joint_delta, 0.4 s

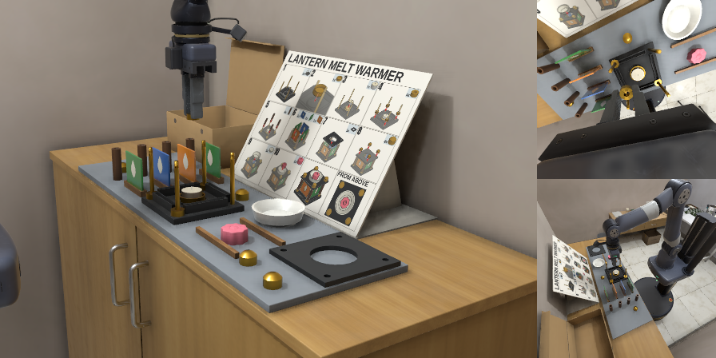R joints 0 25 80 0 75 5, 506 -1 185, 0 1 -100, -9 -100 -1, 23. Torso joints 530. Base. Camera -37 -1075 414, 53 80 -29, 84 -55 1

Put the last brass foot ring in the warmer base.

R591557426496516410491
